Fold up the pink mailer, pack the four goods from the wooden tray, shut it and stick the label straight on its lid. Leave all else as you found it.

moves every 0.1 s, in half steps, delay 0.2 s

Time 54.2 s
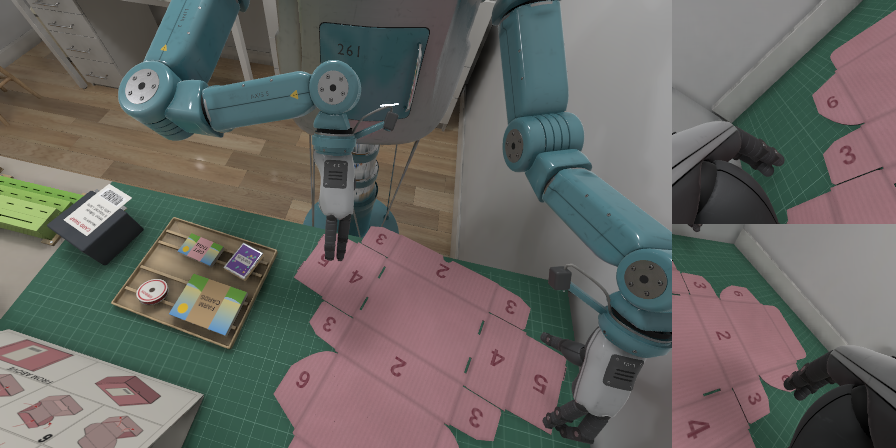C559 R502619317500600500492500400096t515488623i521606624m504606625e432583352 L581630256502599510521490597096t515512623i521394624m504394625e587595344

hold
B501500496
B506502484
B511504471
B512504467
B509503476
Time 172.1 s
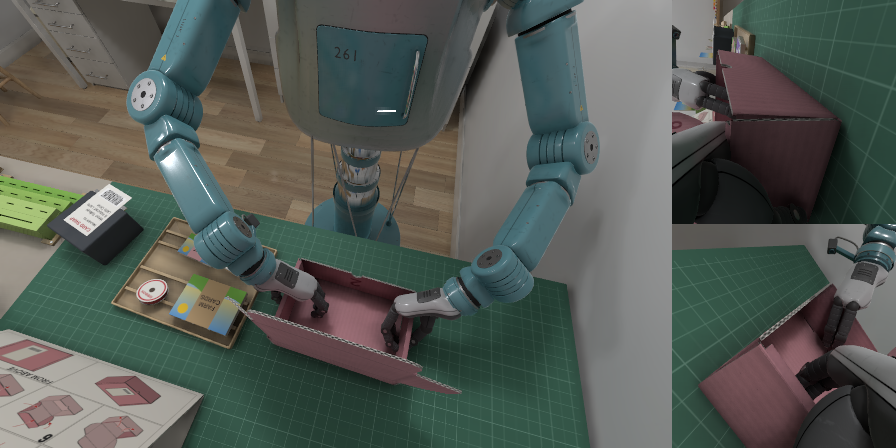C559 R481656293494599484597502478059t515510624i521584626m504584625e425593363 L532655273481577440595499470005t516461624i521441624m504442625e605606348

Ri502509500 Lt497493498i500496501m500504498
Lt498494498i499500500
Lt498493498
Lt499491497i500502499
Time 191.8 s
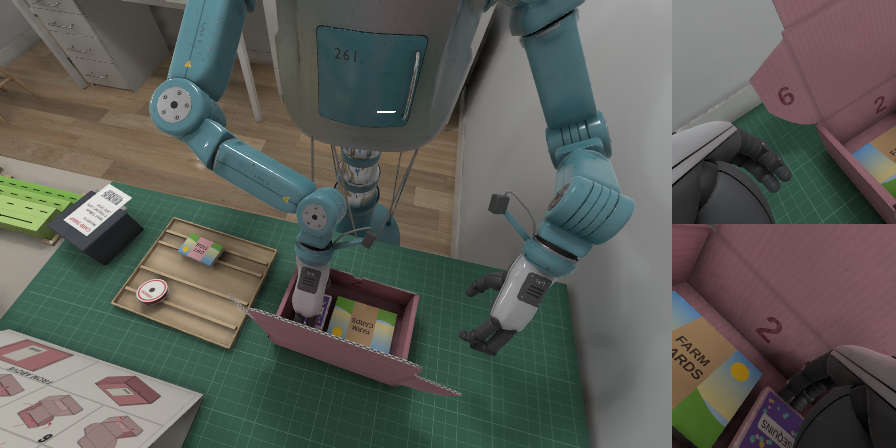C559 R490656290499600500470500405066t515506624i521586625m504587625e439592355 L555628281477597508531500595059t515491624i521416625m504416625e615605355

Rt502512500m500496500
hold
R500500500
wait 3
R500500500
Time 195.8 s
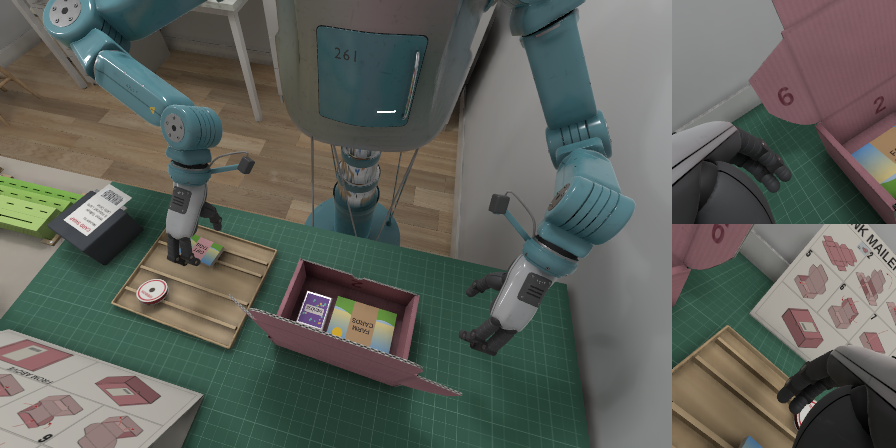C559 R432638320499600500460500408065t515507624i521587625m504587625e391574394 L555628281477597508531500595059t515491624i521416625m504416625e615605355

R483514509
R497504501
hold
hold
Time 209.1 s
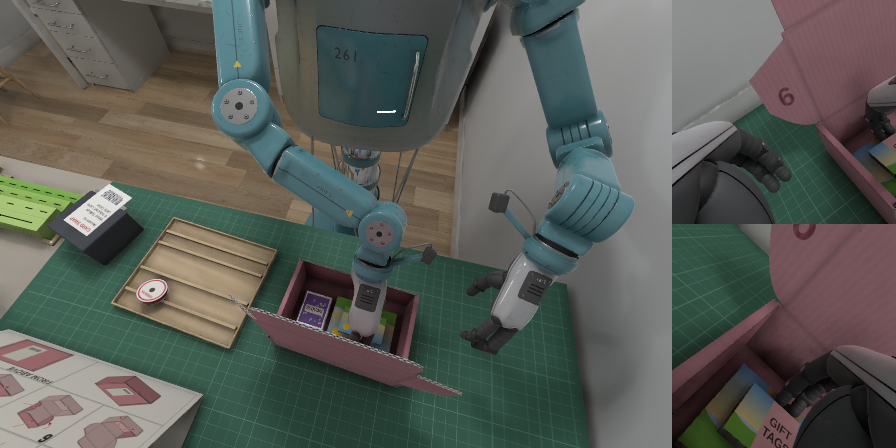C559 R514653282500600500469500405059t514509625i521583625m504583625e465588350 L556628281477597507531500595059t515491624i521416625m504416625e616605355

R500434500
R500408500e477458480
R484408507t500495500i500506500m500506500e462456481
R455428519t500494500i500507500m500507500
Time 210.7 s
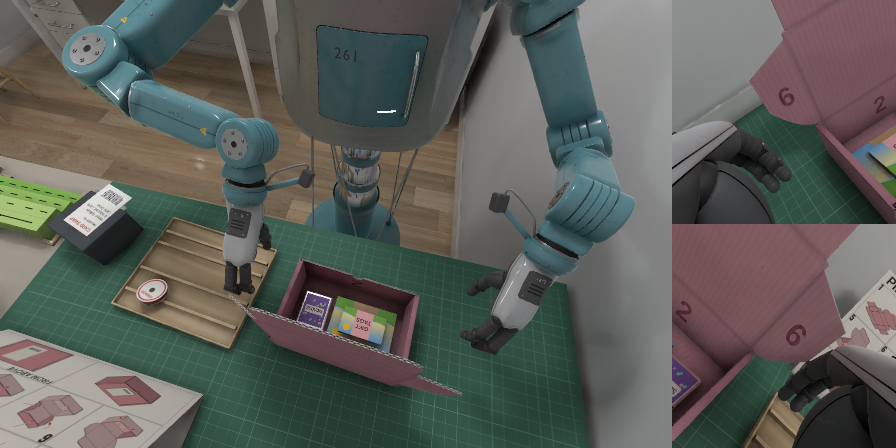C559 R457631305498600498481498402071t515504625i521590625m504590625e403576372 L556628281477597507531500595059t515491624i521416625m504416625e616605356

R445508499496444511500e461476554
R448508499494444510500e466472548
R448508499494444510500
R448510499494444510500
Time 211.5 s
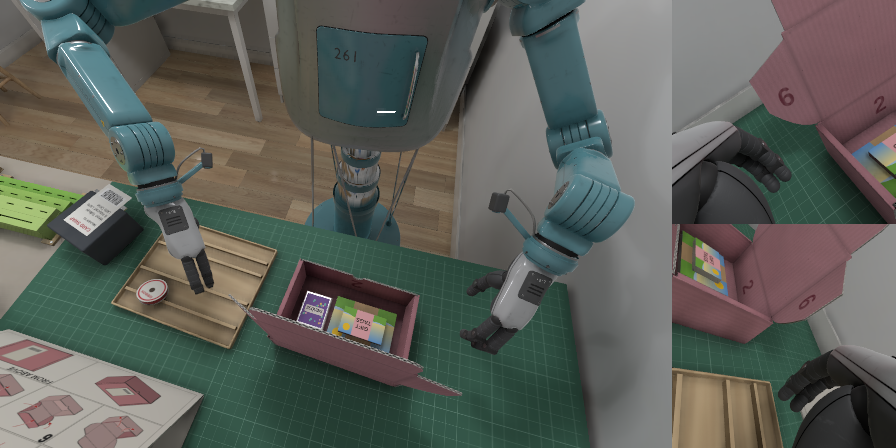C559 R433635305489598484558493419071t515504625i521590625m504590625e390564390 L556628281477597507531500595059t515491624i521416625m504416625e616605355

R455508498495454509500e499500502
R444516498495456509500e502524505
R426528498496460507500e505534503
R423534498495472504500e506532497
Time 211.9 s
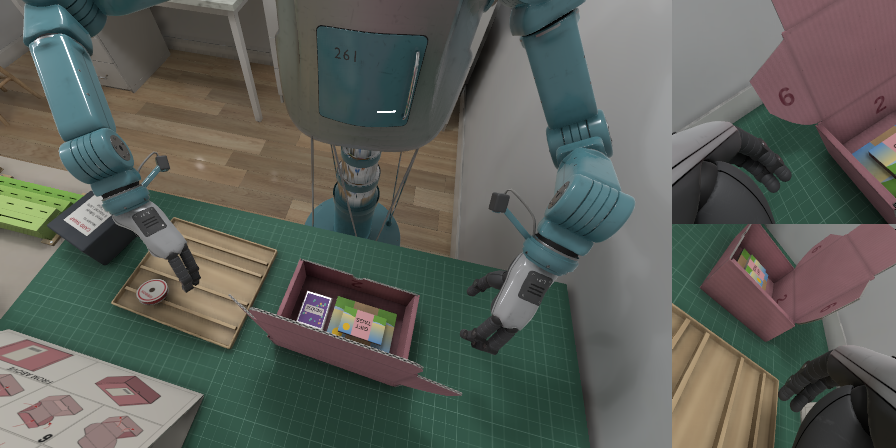C559 R422637304489597476582496442071t515504625i521590625m504590625e390564391 L556628281477597507531500595059t515491624i521416625m504416625e616605355

R433534497496486503500
R456524496499496502500
R482510499
hold
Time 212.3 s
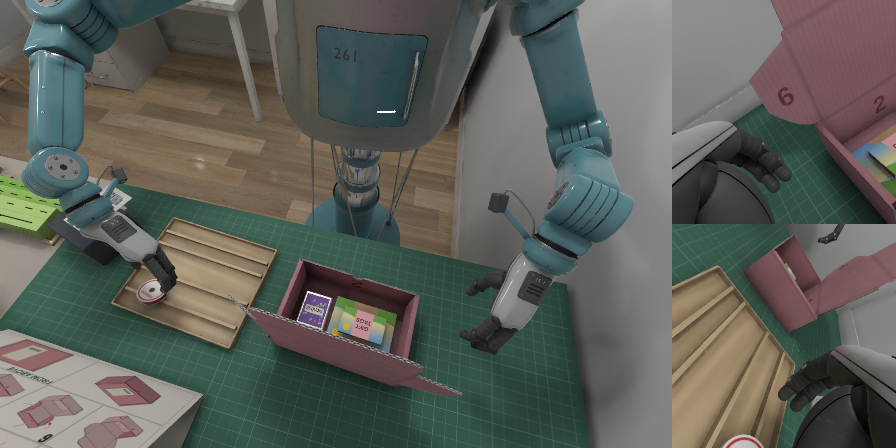C559 R409643303490596473588496453071t515504625i521590625m504590625e391570390 L556628281477597507531500595059t515491624i521416625m504416625e616605355

hold
R497526494
R495548488
R496552486
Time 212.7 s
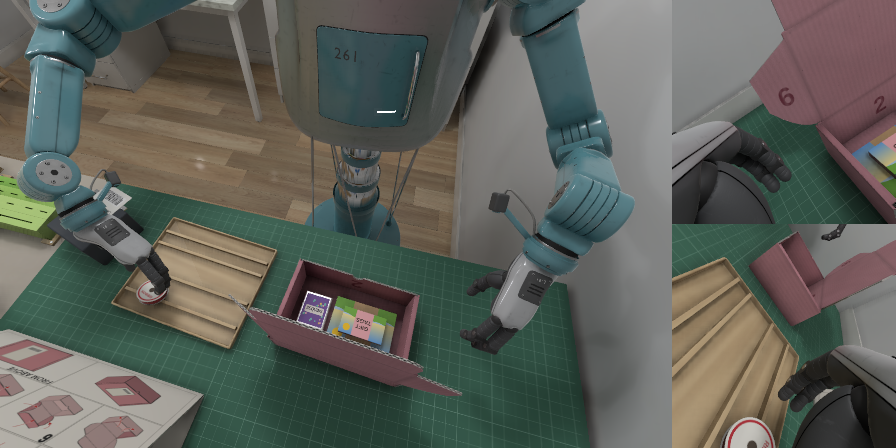C559 R408645303490596473588496453071t515504625i521590625m504590625e392571389 L556628281477597507531500595059t515491624i521416625m504416625e616605355

R497538489
R497522496
hold
hold
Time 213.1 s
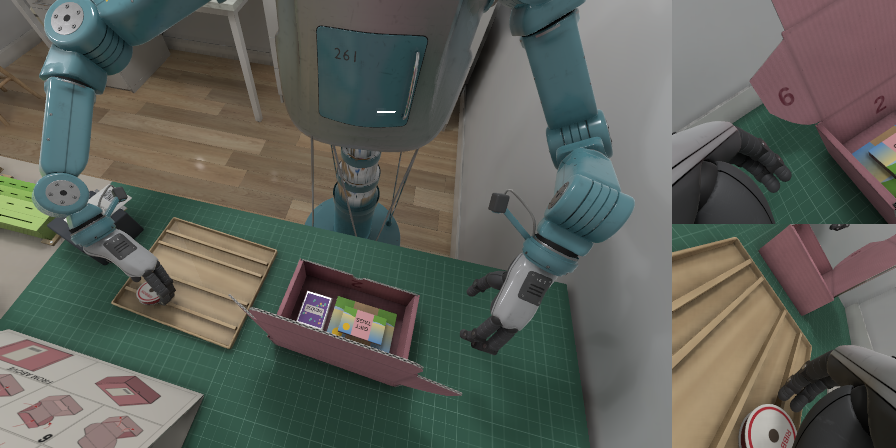C559 R407654301490596473588496453071t515504625i521590625m504590625e395577385 L556628281477597507531500595059t515491624i521416625m504416625e616605355

Rt500502500i500497500m500497500
Rt500504500i500495500m500495500
Ri500495500
Rt500504500i500495500m500495500
Rt500504500i500495500m500495500
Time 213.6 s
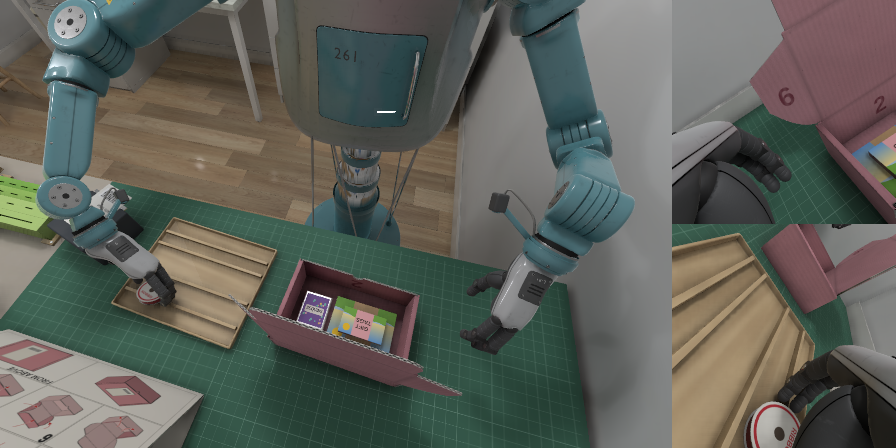C559 R407654301490596473588496453064t515507625i521586625m504586625e395577385 L556628281477597507531500595059t515491624i521416625m504416625e616605355

Rt500504500i500495500m500495500
Rt500504500i500495500m500495500
Rt500504500i500495500m500495500
Rt500504500i500495500m500495500
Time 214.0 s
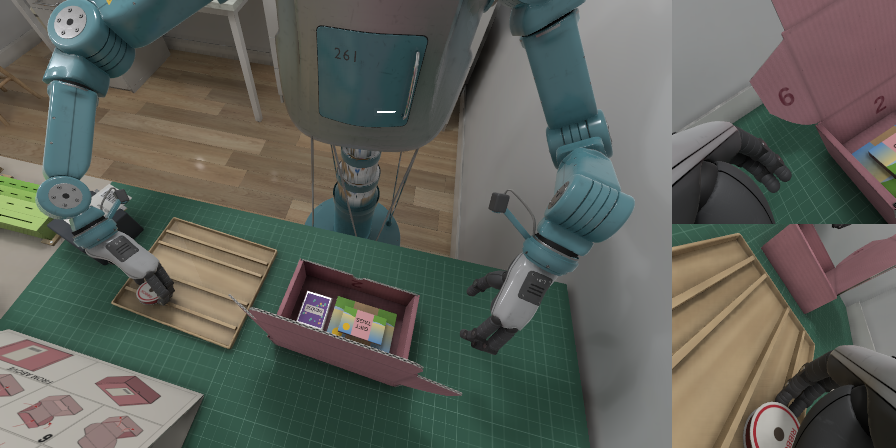C559 R407654301490596473588496453054t515511625i521580625m504580625e395577385 L556628281477597507531500595059t515491624i521416625m504416625e616605355

Rt500501500i500499500m500499500
Rt500506499i500498499
Rt500510499i500495499m500498499
Rt500511499i500494499m501497499
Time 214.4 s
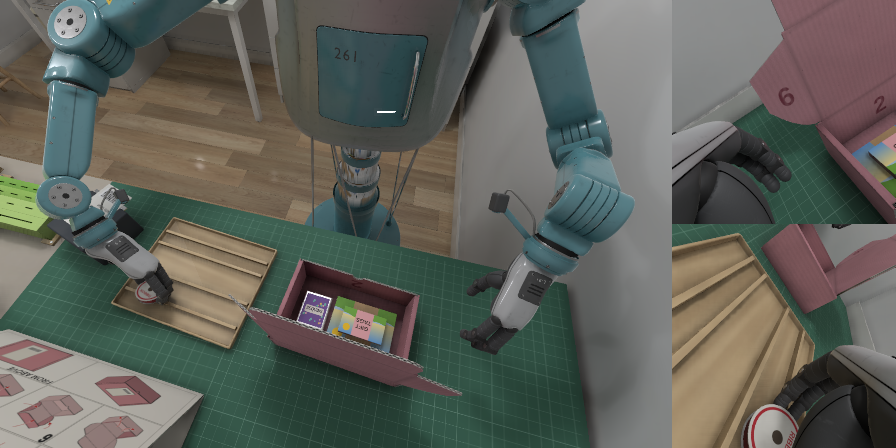C559 R407654301490596473588496453052t515511625i521578626m504578626e395577385 L556628281477597507531500595059t515491624i521416625m504416625e616605355

Rt500511499i499492499m501494499
R500498500
R502482501t501511499m500495499
R503462504
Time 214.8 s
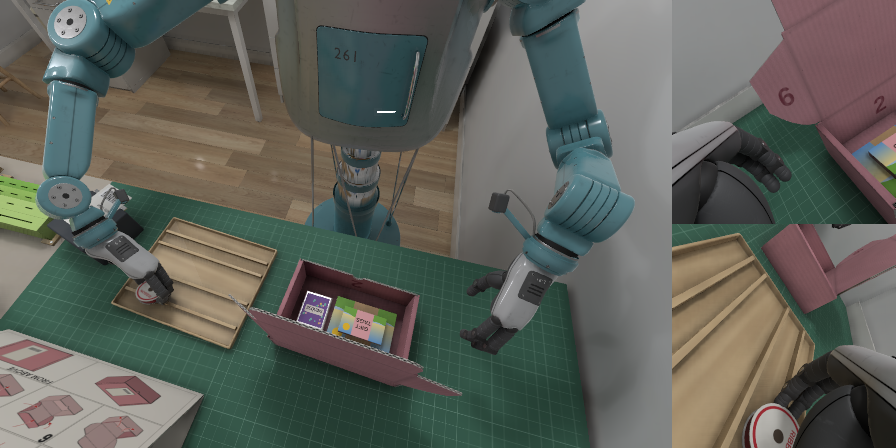C559 R407654301490596473588496453050t515513624i521577625m504578625e395577385 L556628281477597507531500595059t515491624i521416625m504416625e616605355

R499446502
R499442497e487466507
R499460497
hold
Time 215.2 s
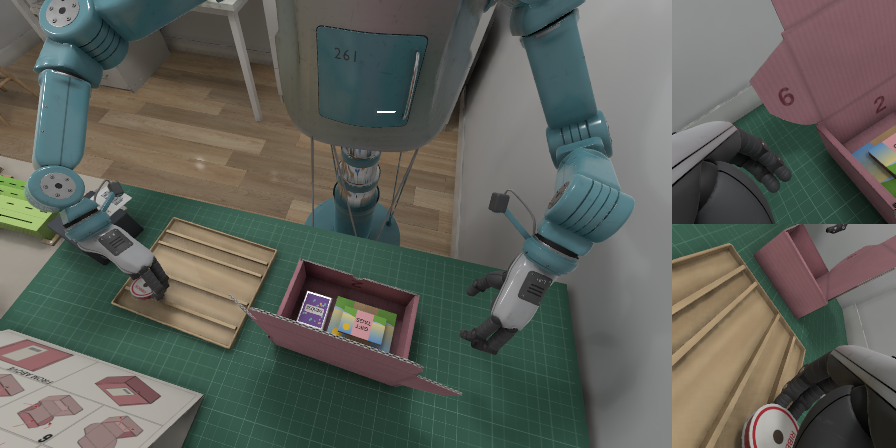C559 R407644301490596473588496453050t515513624i521577625m504578625e392571388 L556628281477597507531500595059t515491624i521416625m504416625e616605355

R500500500
hold
hold
hold
R521486500503518495500
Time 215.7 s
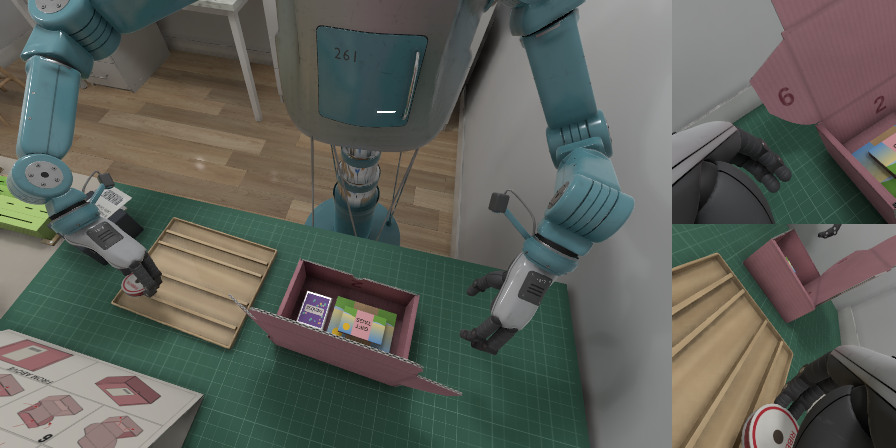C559 R407642301490596473588496453050t515513624i521577625m504578625e392570388 L556628281477597507531500595059t515491624i521416625m504416625e616605355

R540474502505538491500
R549470502505544491500
R548472504505542491500e491454504
R548476504505542491500e496454495
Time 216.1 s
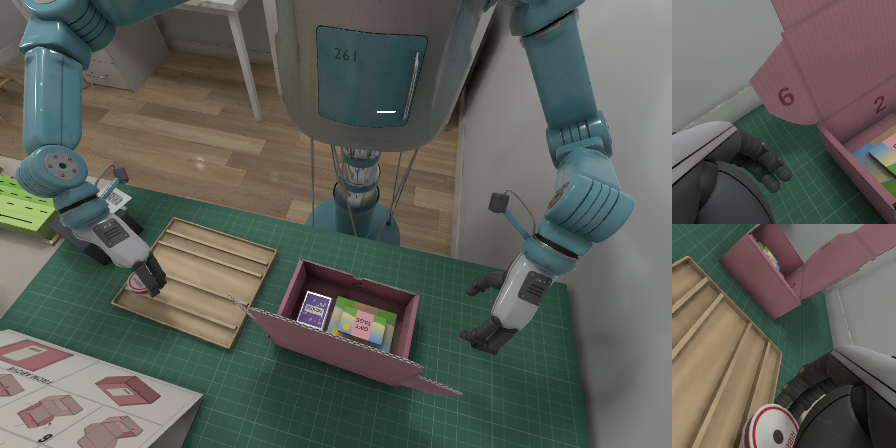C559 R415637302489597479574494433050t515513624i521577625m504578625e390565391 L556628281477597507531500595059t515491624i521416625m504416625e616605355

R550482505505540491500e498476499
R552486506505538491500e501502498
R553490504505540491500e504522497
R563492503506548490500e508536490
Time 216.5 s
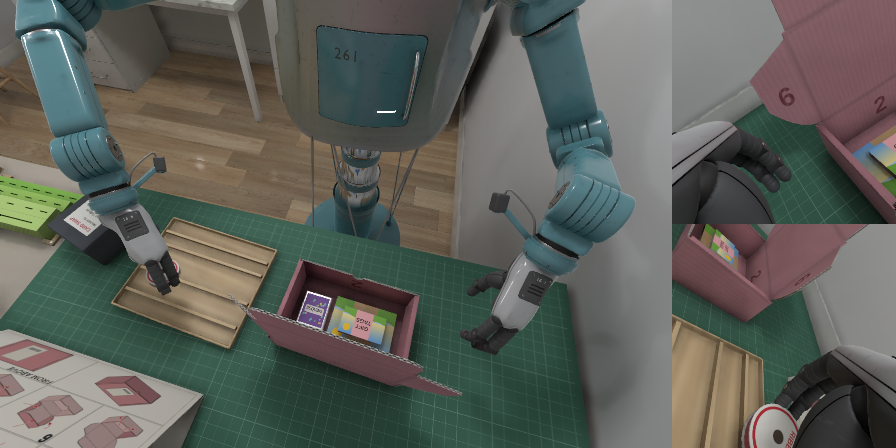C559 R424634303489598485555493416050t515513624i521577625m504578625e389560390 L556628281477597507531500595059t515491624i521416625m504416625e616605355

R571494503506556490500
R576492503504558489500
R577490502504558489500
R578494504506558490500
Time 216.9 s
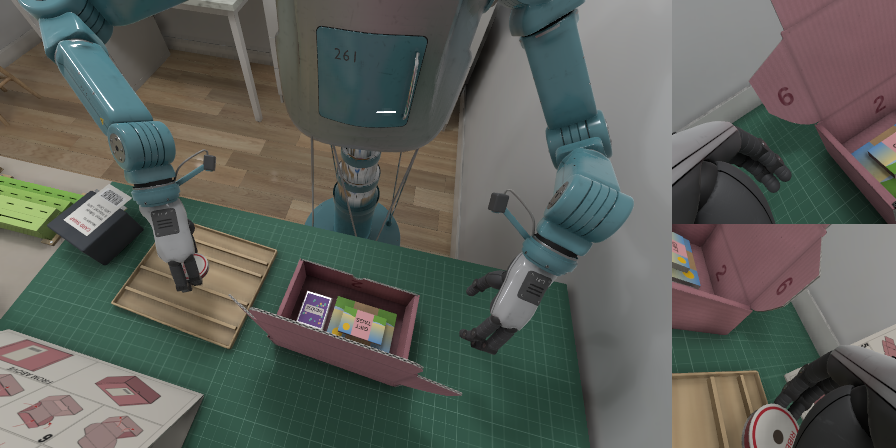C559 R439632304492599493519494402050t515513624i521577625m504578625e392567385 L556628281477597507531500595059t515491624i521416625m504416625e616605355

R580496504506556490500
R587496496506550490500
R596496485505540491500e577524419
R600498469502524497500e586516420
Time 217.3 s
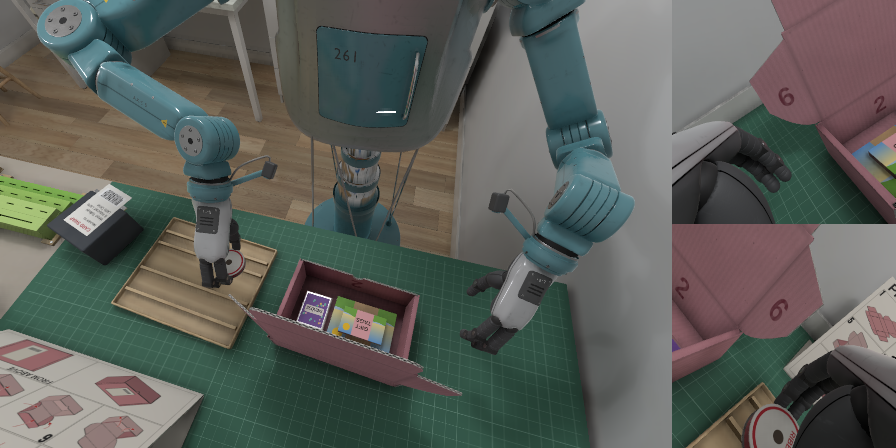C559 R460631304499600499476499403050t515513624i521577625m504578625e403574371 L556628281477597507531500595059t515491624i521416625m504416625e616605355

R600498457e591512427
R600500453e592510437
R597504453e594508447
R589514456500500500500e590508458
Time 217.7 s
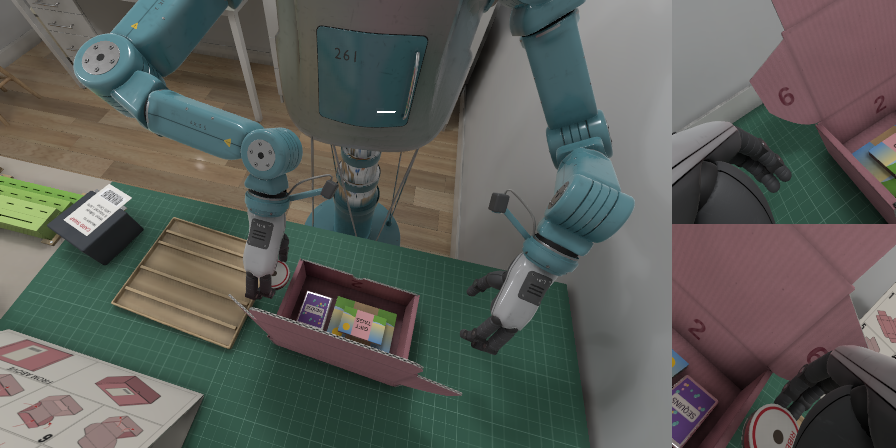C559 R481631295500600500469500405050t515513624i521577625m504578625e422577356 L556628281477597507531500595059t515491624i521416625m504416625e616605355

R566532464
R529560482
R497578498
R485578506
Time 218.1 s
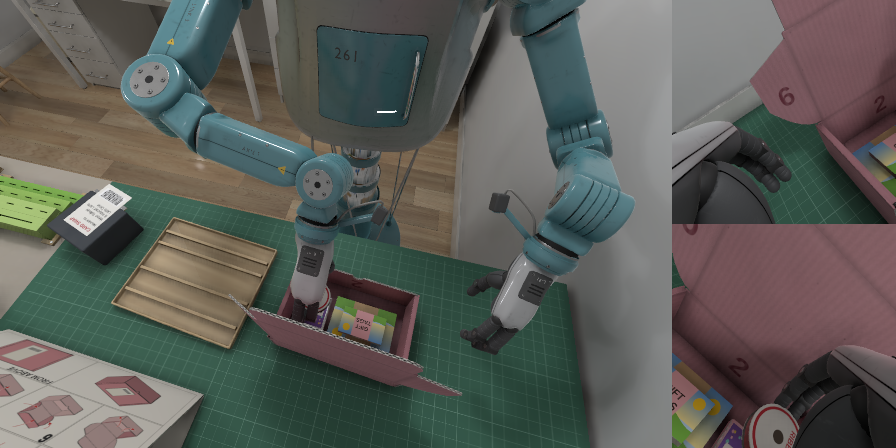C559 R492640289500600500469500405042t516517624i521573624m504576625e437581350 L556628281477597507531500595059t515491624i521416625m504416625e616605355

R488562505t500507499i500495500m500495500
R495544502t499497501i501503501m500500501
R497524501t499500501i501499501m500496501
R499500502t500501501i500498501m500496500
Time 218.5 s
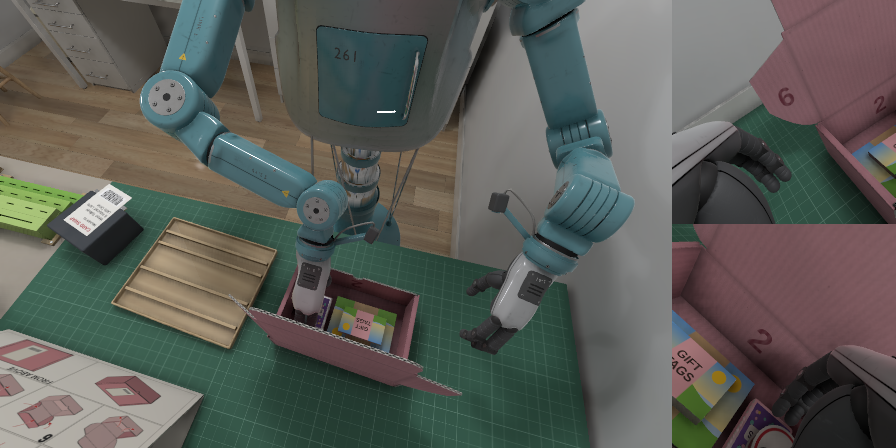C559 R491650289500600499469500405031t515524623i521569625m504572625e438587353 L556628281477597507531500595059t515491624i521416625m504416625e616605355

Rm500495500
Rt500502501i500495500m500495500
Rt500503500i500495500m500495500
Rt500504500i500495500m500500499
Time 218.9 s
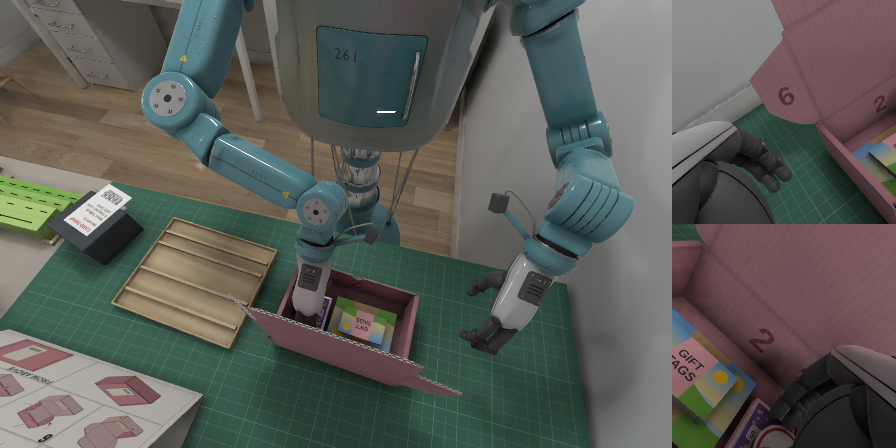C559 R491650289500600500469500405028t515525624i521567625m504568626e438587353 L556628281477597507531500595059t515491624i521416625m504416625e616605355

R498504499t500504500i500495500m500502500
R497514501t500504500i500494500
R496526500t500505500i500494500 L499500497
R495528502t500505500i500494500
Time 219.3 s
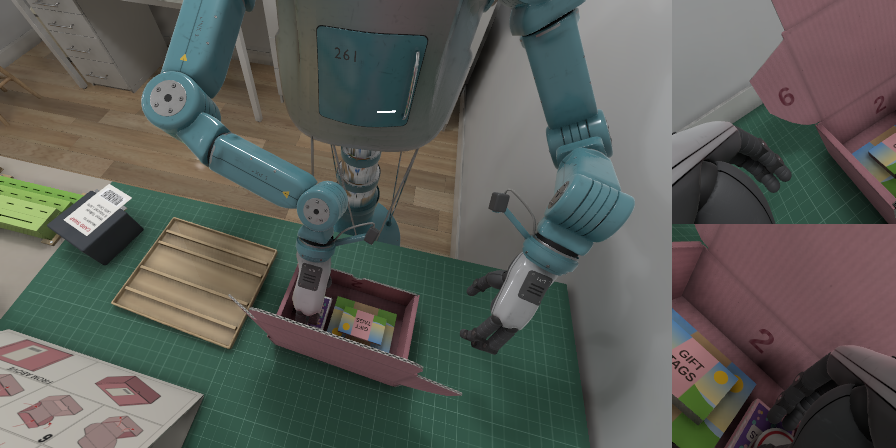C559 R491650289500600499469500405021t515528624i521560626m504567625e438587353 L556628281477597507531500595059t515491624i521416625m504416625e616605355

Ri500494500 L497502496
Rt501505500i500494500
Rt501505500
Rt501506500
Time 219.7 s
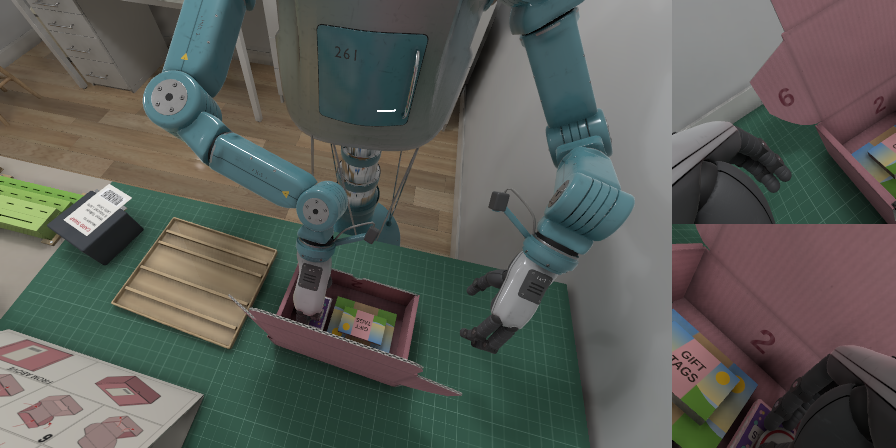C559 R491650289501600500469500405016t514530625i521553626m504568626e438587353 L556628281477597507531500595059t515491624i521416625m504416625e615605355

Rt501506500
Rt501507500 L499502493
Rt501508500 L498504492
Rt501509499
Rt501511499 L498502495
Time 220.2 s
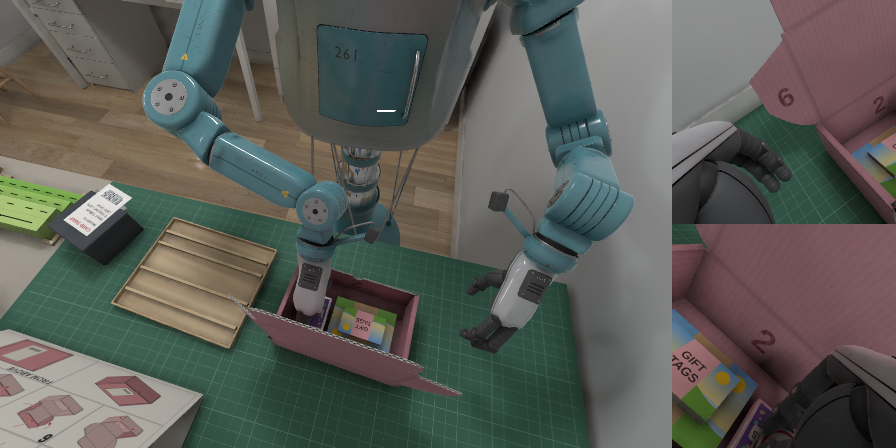C559 R491650290501600500469501405013t514531626i521550626m504568626e438587353 L556628281477597507531500595059t515491624i521416625m504416625e615605355

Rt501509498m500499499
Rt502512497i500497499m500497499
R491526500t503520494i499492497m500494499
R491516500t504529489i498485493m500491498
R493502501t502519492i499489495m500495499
